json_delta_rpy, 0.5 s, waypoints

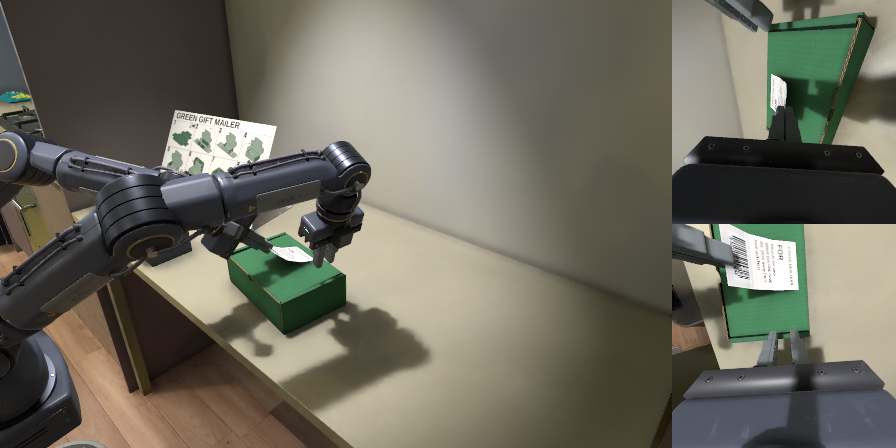R 550 -470 133, 12 32 -94, 96 -28 2, 18. L 515 -344 136, 68 -19 -70, -68 19 -71, 0. Base. Camera -27 -948 599, 70 54 -46, 60 -80 -2

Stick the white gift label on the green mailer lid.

{"right": {"position": {"x": 20.6, "y": 74.3, "z": -6.2}, "rotation": {"roll": -0.1, "pitch": 0.0, "yaw": 0.0}}, "left": {"position": {"x": -11.1, "y": 3.0, "z": -30.6}, "rotation": {"roll": -0.1, "pitch": 0.1, "yaw": 0.0}}, "base": {"forward": -0.1, "left": 0.1, "turn_left": 0.0}}
